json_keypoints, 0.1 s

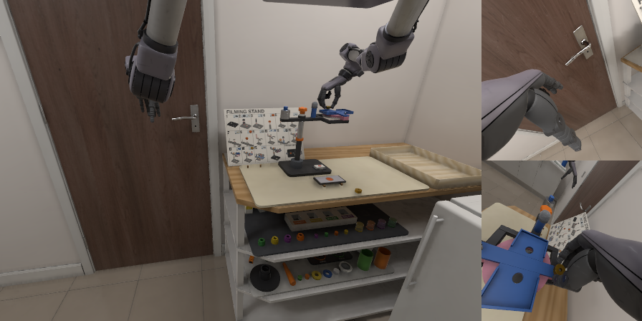R 579 -378 303, 0 0 -100, 26 97 0, 21, tips 15 28 125, 22 64 126, 5 64 125, -11 40 66, -27 37 59. L 592 424 272, 0 0 -100, -100 0 0, 96, tips 15 12 123, 26 -105 124, 5 -106 125, -16 -106 122, -40 -102 103. Base. Camera -417 247 471, 91 -18 -38, -19 -98 1
{"right": {"points": [579.0, -377.9, 422.8, 573.7, -398.0, 302.9, 584.4, -358.2, 302.8], "thumb": [14.6, 27.7, 124.5], "index": [21.9, 63.8, 125.7], "middle": [5.0, 64.1, 125.3], "ring": [-11.3, 40.1, 66.1], "little": [-27.0, 37.5, 59.3]}, "left": {"points": [592.3, 424.4, 392.0, 534.4, 424.3, 272.0, 650.4, 424.3, 272.0], "thumb": [15.0, 12.0, 123.1], "index": [25.9, -105.4, 124.4], "middle": [5.0, -106.2, 125.3], "ring": [-16.1, -106.4, 121.7], "little": [-39.7, -102.0, 103.2]}, "base": [0.0, 0.0, 0.000]}

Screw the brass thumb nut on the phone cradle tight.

{"right": {"points": [579.4, -377.4, 422.7, 574.6, -395.3, 302.7, 584.1, -359.8, 302.7], "thumb": [14.6, 26.7, 124.5], "index": [20.9, 57.8, 125.7], "middle": [5.0, 59.1, 125.3], "ring": [-11.4, 40.4, 65.8], "little": [-27.4, 37.7, 59.0]}, "left": {"points": [592.3, 424.6, 392.1, 534.4, 424.5, 272.1, 650.4, 424.5, 272.2]}, "base": [0.0, -0.1, 0.000]}
